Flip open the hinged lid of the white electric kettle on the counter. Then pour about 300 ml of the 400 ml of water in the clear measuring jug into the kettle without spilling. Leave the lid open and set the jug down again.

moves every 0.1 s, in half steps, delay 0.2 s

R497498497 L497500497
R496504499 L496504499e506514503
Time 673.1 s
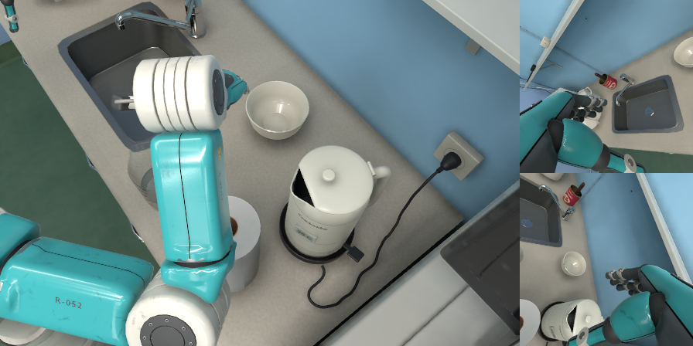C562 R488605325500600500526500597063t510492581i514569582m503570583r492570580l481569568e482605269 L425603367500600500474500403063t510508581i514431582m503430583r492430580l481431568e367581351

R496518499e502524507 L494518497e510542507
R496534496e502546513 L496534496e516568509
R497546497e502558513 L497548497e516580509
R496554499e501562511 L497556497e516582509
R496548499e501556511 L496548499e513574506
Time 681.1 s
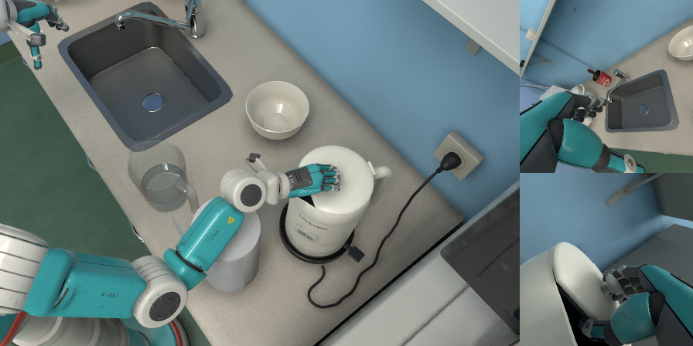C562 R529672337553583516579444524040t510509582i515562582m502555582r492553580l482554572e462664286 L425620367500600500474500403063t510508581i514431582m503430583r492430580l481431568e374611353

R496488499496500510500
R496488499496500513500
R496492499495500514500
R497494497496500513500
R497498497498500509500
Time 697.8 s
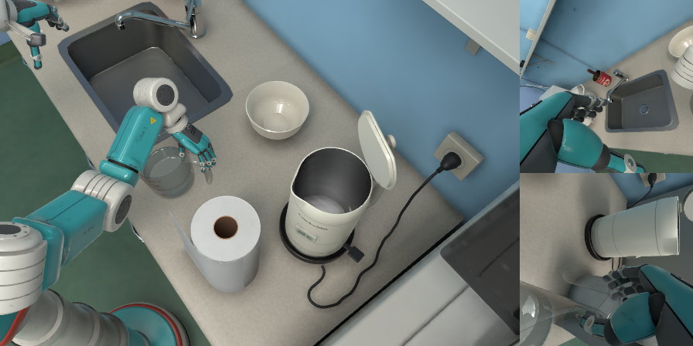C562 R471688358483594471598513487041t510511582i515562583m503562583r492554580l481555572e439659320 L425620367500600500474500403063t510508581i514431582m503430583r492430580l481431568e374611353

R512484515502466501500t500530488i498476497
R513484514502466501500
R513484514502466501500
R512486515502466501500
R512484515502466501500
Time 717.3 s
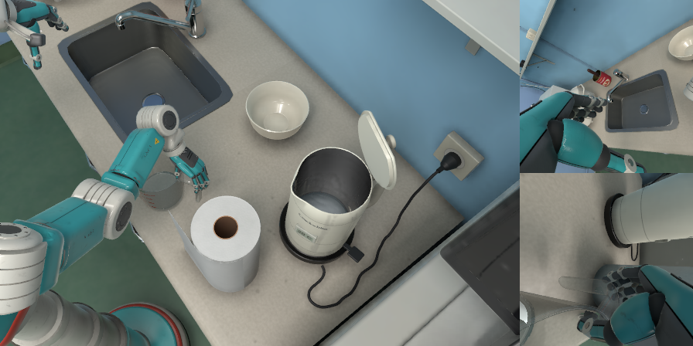C562 R465707355476594476595517473044t511507582i514561583m503561583r492553580l481556572e439661318 L425620367500600500474500403063t510508581i514431582m503430583r492430580l481431568e374611353

Rt500481496
Rt500489498r500507499
Rt500500501
Rt500505502
hold
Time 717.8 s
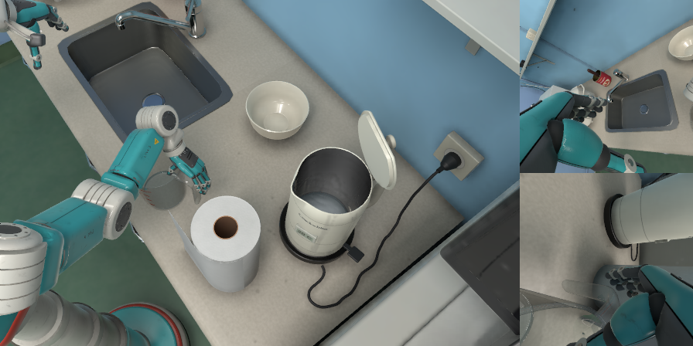C562 R466707355477594476595516473063t510487579i514569582m503570583r492570580l482567569e438661318 L425620367500600500474500403063t510508581i514431582m503430583r492430580l481431568e374611353

hold
Rt500503501
Rt500503501
R498498495
Rt500503501
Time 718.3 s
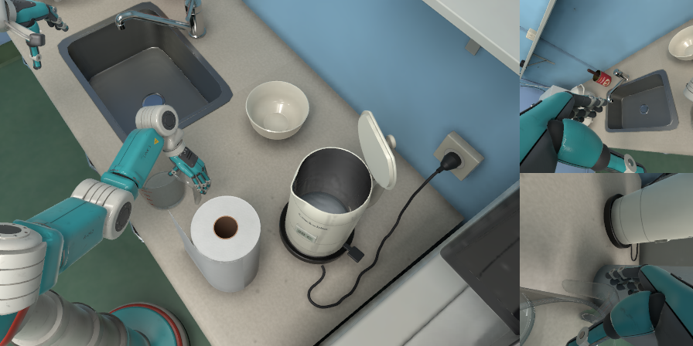C562 R465707355477594476595516473063t510491580i514569582m503570583r492571580l482568568e438661318 L424620367500600500474500403063t510508581i514431582m503430583r492430580l481431568e374611353

hold
hold
Rt500501500
R500498496t500499499
Rt500497499
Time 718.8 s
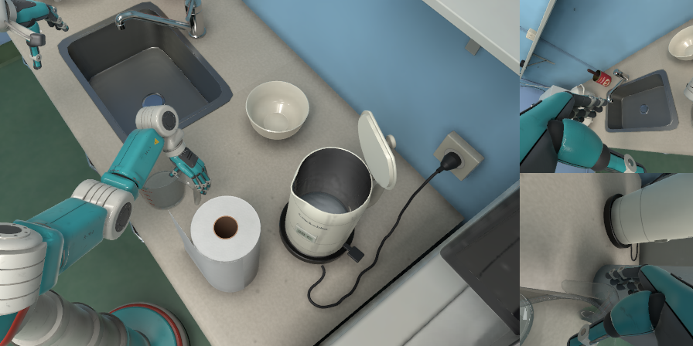C562 R465707355477594476595516473063t510493581i514569582m503570583r492571580l482568568e438661318 L425620367500600500474500403063t510508581i514431582m503430583r492430580l481431568e374611353

R500498496t500496499
R500498496t500496498
Rt500498499
hold
Rt500501500
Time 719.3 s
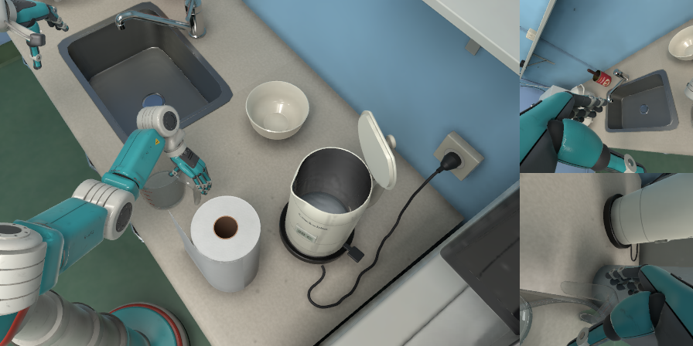C562 R466707355477594476595516473063t510489580i514569582m503570583r492571580l482568568e439661318 L425620367500600500474500403063t510508581i514431582m503430583r492430580l481431568e374611353

R497492496
R497486496
R497474496
R497462496
R497448496
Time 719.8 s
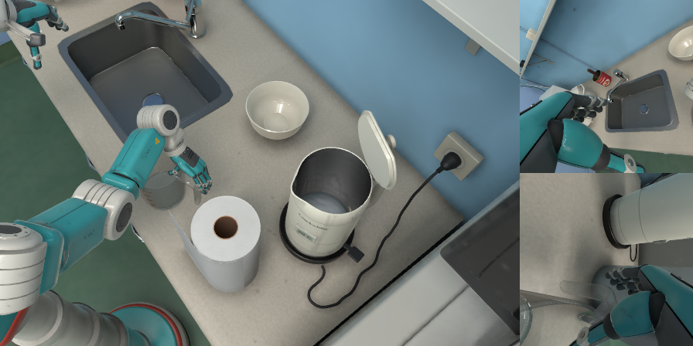C562 R466706355477594476595516473063t509488579i514569582m503570583r492571580l482568568e439662318 L425620367500600500474500403063t510508581i514431582m503430583r492430580l481431568e374611353

R499438497t500503502
R504424502e499482520
R506412505e479470536
R503422504t500501501e469468538
R499444502e477472531
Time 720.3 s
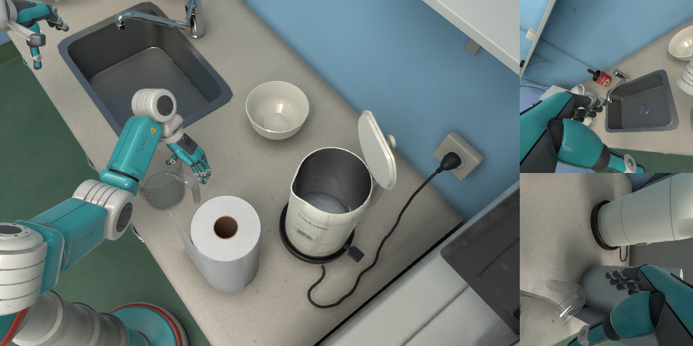C562 R467692355477594476595516473063t510491580i514569582m503570583r492571580l482568568e438661318 L425620366500600500474500403063t510508581i514431582m503430583r492430580l481431568e374611353

R498468499e490480519
Re497488510
hold
hold
hold
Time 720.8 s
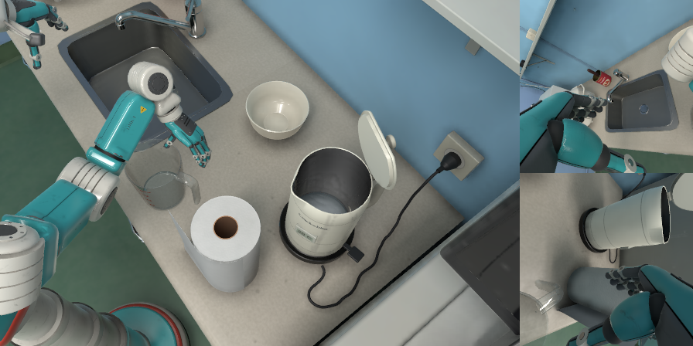C562 R468680357477594476595516472063t510492581i514569582m503570583r492571580l482568568e433656324 L424620367500600500474500403063t510508581i514431582m503430583r492430580l481431568e374611353

hold
hold
hold
hold
hold
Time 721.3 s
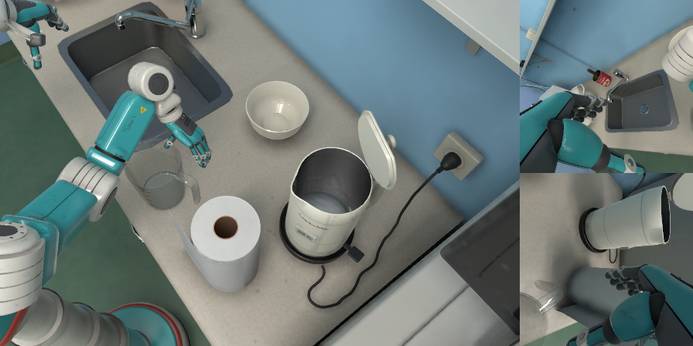C562 R468680357477594476595516473063t510492581i514569582m503570583r492571580l482568568e433656324 L425620367500600500474500403063t510508581i514431582m503430583r492430580l481431568e374611353

hold
hold
hold
hold
hold
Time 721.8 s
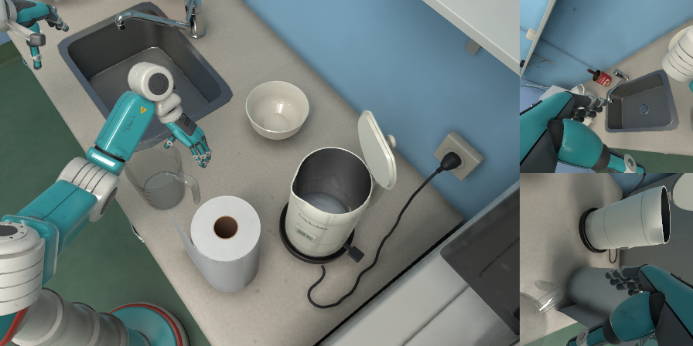C562 R468680357477594476595516473063t510492581i514569582m503570583r492571580l482568568e433656324 L425620367500600500474500403063t510508581i514431582m503430583r492430580l481431568e374611353

hold
hold
hold
hold
hold
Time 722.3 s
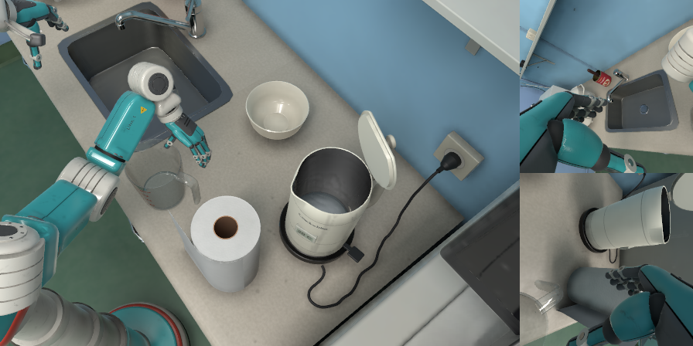C562 R468680357477594476595516473063t510492581i514569582m503570583r492571580l482568568e433656324 L425620367500600500474500403063t510508581i514431582m503430583r492430580l481431568e374611353

done
